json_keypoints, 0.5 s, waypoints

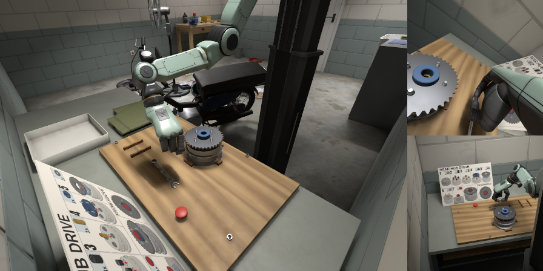R 578 280 109, 0 0 -100, -19 98 0, 0, tips 22 43 128, 25 69 130, 8 54 76, -13 52 67. Base. Camera 668 815 534, -29 -77 -56, -93 36 -2
{"arm": {"points": [578.3, 280.8, 228.8, 580.0, 270.6, 108.8, 576.2, 290.2, 108.8], "thumb": [22.4, 42.5, 128.5], "index": [24.5, 69.2, 130.3], "middle": [8.0, 53.7, 75.7], "ring": [-13.3, 51.9, 67.5]}, "base": [0.0, 0.0, 0.000]}

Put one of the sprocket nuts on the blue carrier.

{"arm": {"points": [569.0, 276.9, 244.0, 571.3, 267.9, 123.9, 565.7, 287.1, 124.0], "thumb": [23.5, 52.6, 123.3], "index": [26.3, 59.8, 125.5], "middle": [8.0, 53.3, 75.9], "ring": [-13.3, 52.0, 67.5]}}
